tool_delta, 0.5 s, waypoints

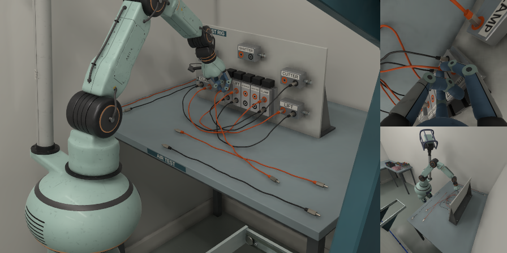R 99 668 1746, 32 91 26, 70 -42 58, 15, tips 0 27 100, 9 -4 141, -9 -3 141. Base. Camera 778, -2 43 90, 100 4 0

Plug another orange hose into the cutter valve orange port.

R500510502495500500488t500501503i489504496m511503496
